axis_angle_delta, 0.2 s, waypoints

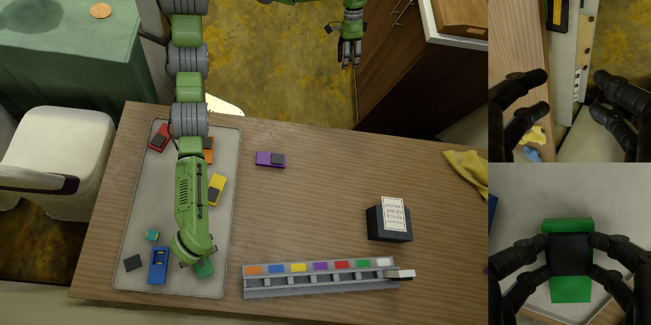R 361 -702 44, 0 -1 -100, 63 78 0, 35, tips 18 -26 146, 18 25 146, -18 25 146, -18 -26 146. L 548 113 190, 37 -31 -88, -31 85 -43, 42, tips 19 29 147, 18 -29 147, -18 -28 147, -18 29 147. Base. Camera 440 -746 981, -7 38 -92, 90 42 10

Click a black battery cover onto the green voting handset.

right position: 0.0 0.0 0.5; rotation: -0.70 -0.69 -0.20 0.1; gripper: 2.0; thumb: 0.0 0.7 -0.2; index: 0.0 -1.1 -0.3; middle: 0.0 -1.1 -0.3; ring: 0.0 1.2 -0.3
left position: 0.0 0.0 0.0; gripper: 4.3; thumb: 0.0 0.0 0.0; index: 0.0 0.0 0.0; middle: 0.0 0.0 0.0; ring: 0.0 0.0 0.0
base: 0.0 0.0 0.0
